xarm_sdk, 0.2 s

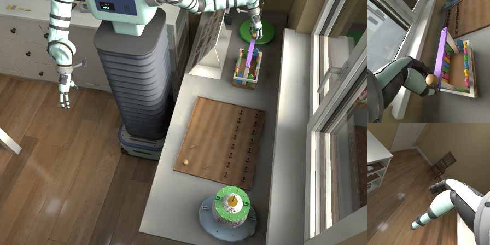R 454 -100 366, 0 0 -100, 100 0 0, 81, tips 13 -10 103, 18 89 104, 3 90 105. L -233 622 208, 0 -1 -100, -76 -66 1, 33, tips 13 -17 104, 18 -63 106, 3 -62 105. Base. Camera 1093 557 1405, -50 -14 -85, -22 98 -3
right.set_servo_cartesian([453.9, -100.2, 365.5, -180.0, 0.1, 90.0])
right.set_gripper_position(850)
right.move_thumb(12.7, -10.4, 103.3)
right.move_index(17.8, 89.0, 104.3)
right.move_middle(3.4, 89.6, 105.3)
left.set_servo_cartesian([-233.5, 622.0, 208.5, 179.5, -0.2, -49.0])
left.set_gripper_position(346)
left.move_thumb(13.2, -17.0, 104.3)
left.move_index(17.8, -62.6, 105.7)
left.move_middle(2.8, -62.2, 105.4)
base.move(0.0, 0.0, 0.0)

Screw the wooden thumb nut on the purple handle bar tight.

right.set_servo_cartesian([454.2, -100.0, 365.4, -179.9, 0.1, 90.0])
right.move_thumb(12.6, -10.3, 103.3)
left.set_servo_cartesian([-232.2, 622.3, 207.7, 179.9, -0.1, -24.5])
left.set_gripper_position(375)
left.move_thumb(13.2, -15.0, 104.3)
left.move_index(17.8, -63.4, 105.7)
left.move_middle(2.8, -63.6, 105.4)
base.move(0.1, 0.0, 0.0)
